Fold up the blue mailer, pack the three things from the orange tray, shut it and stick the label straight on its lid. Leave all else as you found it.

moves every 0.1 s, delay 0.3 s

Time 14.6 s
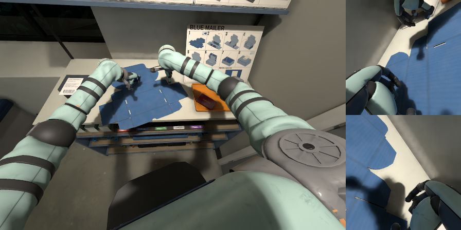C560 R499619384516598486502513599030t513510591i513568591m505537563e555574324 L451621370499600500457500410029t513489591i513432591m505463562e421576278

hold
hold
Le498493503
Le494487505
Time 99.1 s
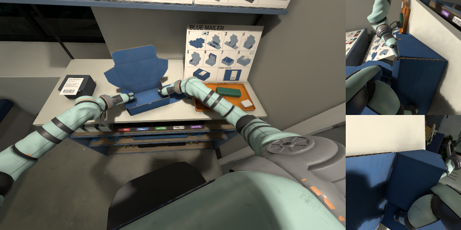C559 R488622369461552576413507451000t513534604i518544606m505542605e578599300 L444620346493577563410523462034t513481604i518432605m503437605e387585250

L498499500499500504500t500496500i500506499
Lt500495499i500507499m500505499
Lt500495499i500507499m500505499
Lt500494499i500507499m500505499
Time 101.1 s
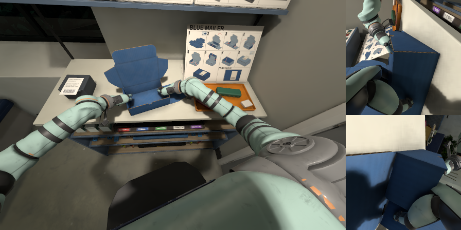C559 R488622369461552576413507451000t513534604i518544606m505542604e578599300 L442621347486577563409516461005t513467602i518450604m504449605e387585251

Lt504478489i499511496m500511495
hold
L501502501502500502500
L501505501503499504500
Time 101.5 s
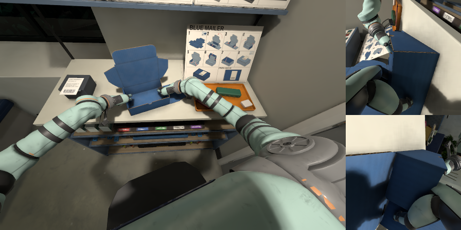C559 R488622370461552576413507451000t513534604i518544606m505542604e578599301 L442621347486577563409516461004t512466602i518451604m503449605e387585251

L501508500503499506500
L500510501502499508500
L500512501501499510500
L500513501500500511500i501514494
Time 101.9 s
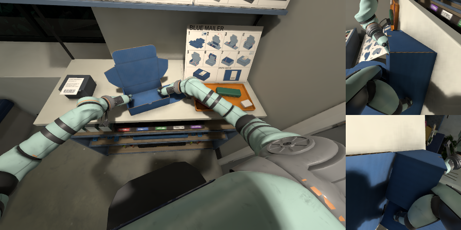C559 R488622370461552576413507451000t513534604i518544606m505542604e578599301 L442621347483574565409513461004t511466602i516451604m503449605e388586251

L500512502499500508500
hold
hold
hold
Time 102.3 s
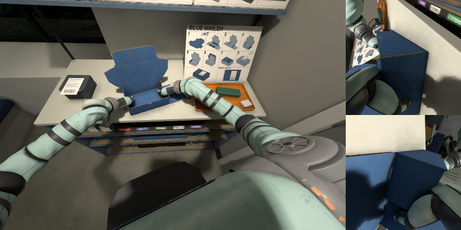C559 R488622370461552576413507451000t513534604i518544606m505542604e577599302 L442623347473569567408502461003t509466602i517450604m503450605e390589251

L499511502t506483493i499510496m501508497
L500512502t506487496i499507498m501506498
L500512502t505490497i499505498
L499512502t506491498i499503499m500504499
L499512502t506491498i500502499
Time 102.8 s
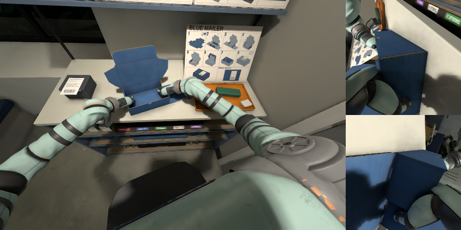C559 R488622370461552576413507451000t513534604i518544606m505542604e577599302 L442623347472569567408501461004t508467602i518451604m504450605e391589252

L498512502t505492498i500501500m500503499
Lt505492498m500502499
Lt505493498i499500500
hold
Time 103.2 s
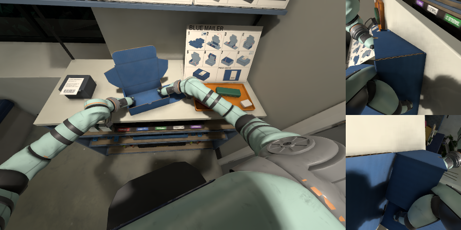C559 R488622370461552576413507451000t513534604i518544606m505542604e577599302 L443624347472570566408501461006t509470604i517452603m504452605e391589252

hold
Lt502497499i501500500m500501500
L498511502t499500500i501500500m500500501
Lt500501500i500499500m500499500
Lt500501500i500498500m500498500
Lt501502499i500497500m500497499
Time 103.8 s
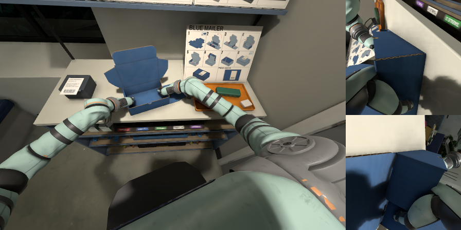C559 R488622370461552576413507451000t513534604i518544606m505542604e577599302 L443624347473571565408500461007t509470604i517451604m504451605e391589252

Lt501502500i500497501m500496500
Lt502509500i500492501m500492500
Lt503508501m500492501
hold
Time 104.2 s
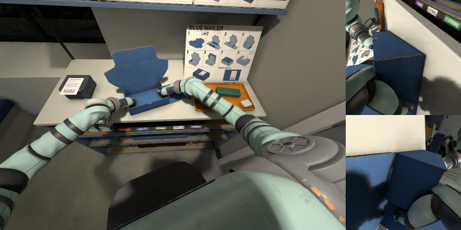C559 R488622370461552576413507451000t513534604i518544606m505542604e577599302 L443625347473572564408500461011t508473604i517449604m504450605e391589252

hold
Lt501501500i500499500
Lt501500500
Rt502527486m499494496
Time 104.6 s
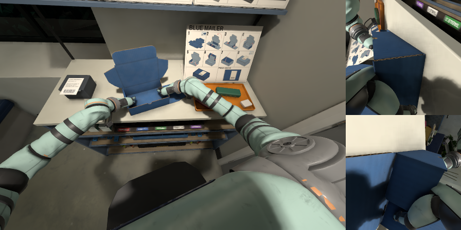C559 R488622370461552576413507451000t513534604i518544606m505542604e577599302 L443625347473572564408500461026t511480604i517442605m504441605e391589253

hold
hold
hold
hold
hold
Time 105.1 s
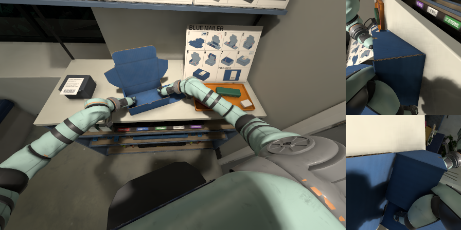C559 R488623370461552576413507451000t513534604i518544606m503542604e577599302 L443625347473572564408500461028t512481604i517441605m504441605e391589252

L496503501503500501500
L496497501502500500500
L497490502502500498500
L498481502500500496500
L498469501493500494500
L499460501488501493500
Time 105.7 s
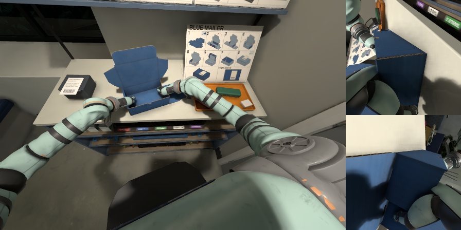C559 R488622369461553576413507451000t513534604i518544606m502542604e577599301 L442624347474572564408501461028t512481604i517441605m504441605e391588252

L499460501487501493500
L499467501488501494500
L499481501493501497500
L500493500
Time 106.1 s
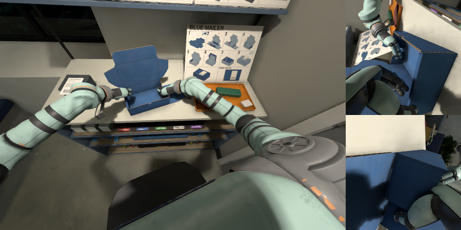C559 R488622369461553576413507451000t513534604i518544606m502542604e578599301 L442610347481581555408505461028t512481604i517441605m504441605e387578256

hold
hold
hold
hold
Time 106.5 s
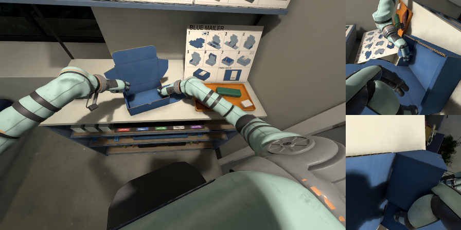C559 R488622369461553576413507451000t513534604i518544606m502542604e578599301 L442603347484586548408505461028t512481604i517441605m504441605e385570259

L499500500
L499501500
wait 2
L500499500
Rt501527486i498478488m502494497
L505500502496497498500t500506500i500494501m500494500
L514501504490491494500t500511500i500488501m500488500
Rm500495498 L522501506485486491500t500516500i500483500m500484500
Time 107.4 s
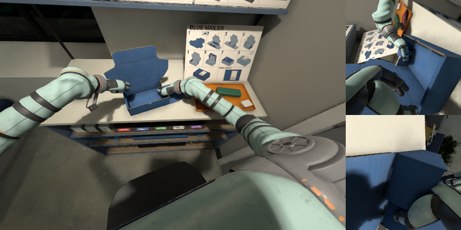C559 R488622369461553576413507451000t513534604i518544606m502542604e578599301 L442604347484586548408505461028t512481604i517441605m504441605e385570259

L527502507482483489500t500515500i500486500m500486500
L529504508481482488500
L528506508480482488500
L524516506484486490500
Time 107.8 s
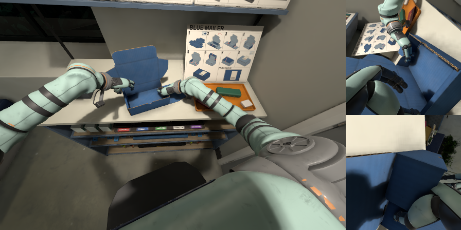C559 R488622369461553576413507451000t512534603i517544606m504542604e578599301 L448605348486593534414506449048t512490604i517430606m504430606e390569265

L517531505491492494500
L510539503496496498500
L505537501
L502529501
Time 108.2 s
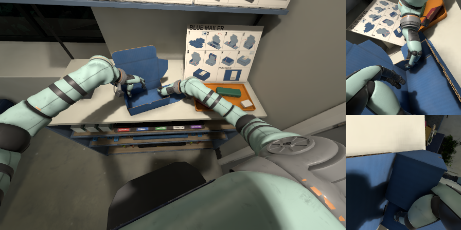C559 R488622369461553576413507451000t512534603i517544606m503542605e578599301 L460609350498600504430501428066t512500604i517422606m503422606e401568274

L501520501
L501512500
L500506499500500500500
hold
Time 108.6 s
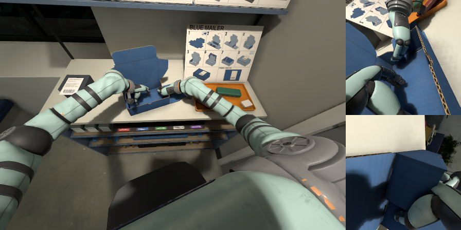C559 R488622369461553576413507451000t512534603i517544606m503542605e578599301 L463625351500600499433499426066t512500604i517422606m503422606e407576274

Lt501499500
Li501499499m500498501
Rt500514494i499488495m500497498
Rt501500500i500499500m500499500
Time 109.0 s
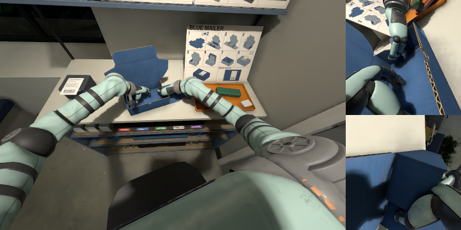C559 R488623370461553576413507451000t512534603i517544606m503542605e578599301 L464627352500600501433501426066t512501604i517422606m503423605e408577275

Rt500499500i500501500m500501500 Lm500497501
Rt500499500i501501500m500502500
Rt500499500i500502500m500503500 Lt502498501i500500501
Rt500498500i500503500m500503500
Rt500491500i500511499m500510500 Lm500496502
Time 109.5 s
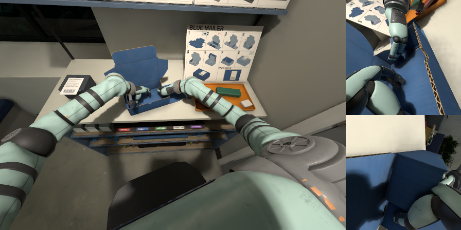C559 R488623370461553575413507450000t512532604i517546606m503543605e578599301 L464627352500600501433501426067t512501604i518421605m503422605e408577275

Rt500483500i500515500m500512500
Rt501476499i500516499m500515500
Rt501479500i501517500m500516501
Rt500488500i501512499m500515500 Lt501499500i500499500m500497501
